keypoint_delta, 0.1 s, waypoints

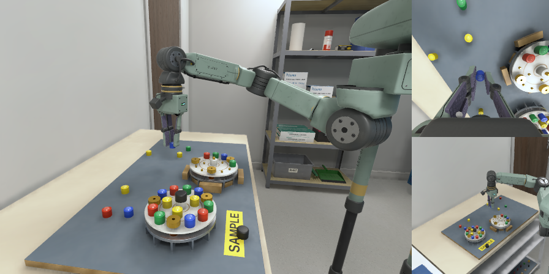R -103 210 665, -1 100 1, 86 1 -51, 17. Base. Camera 315, 1 28 96, 100 -2 0

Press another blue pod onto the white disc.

R579496460518500493487499508 B500499500
